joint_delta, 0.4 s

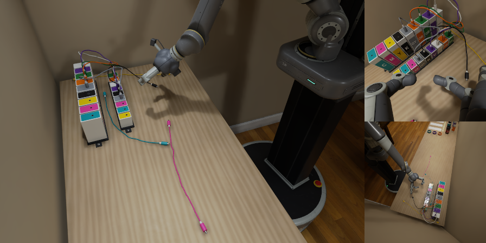R joints 42 37 11 122 23 -30 102, 601 -353 146, 59 -42 -69, -74 -61 -26, 36, tips 0 -31 158, 30 124 157, 0 28 160, -30 125 157. Torso joints 834. Base. Camera 929 532 813, -35 -62 -70, -87 50 0

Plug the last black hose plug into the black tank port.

R641500560424347759475499t500500500i500500500m500500500r500500500 B500500500
